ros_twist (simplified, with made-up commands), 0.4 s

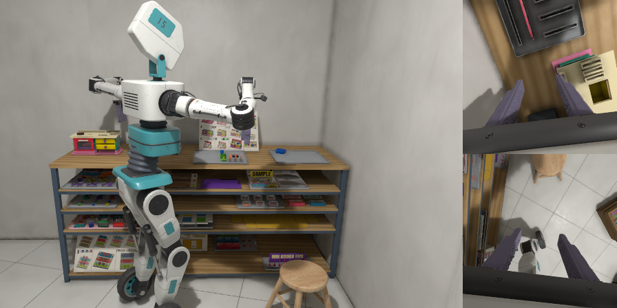R 352 -328 240, 0 0 -100, -48 -88 0, 70. L 155 742 203, 5 -5 -100, -69 -72 0, 62. Base. Camera -630 -1461 565, 60 76 -26, 79 -62 2

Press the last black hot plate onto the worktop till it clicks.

right_twist: {linear: {x: 0.000, y: 0.000, z: 0.000}, angular: {x: 0.00, y: 0.00, z: 0.00}}
right_gripper: {position: 0.070}
left_twist: {linear: {x: 0.225, y: -0.088, z: 0.030}, angular: {x: -0.05, y: -0.04, z: 0.18}}
left_gripper: {position: 0.062}
cmd_vel: {linear: {x: 0.000, y: 0.000}, angular: {z: 0.000}}
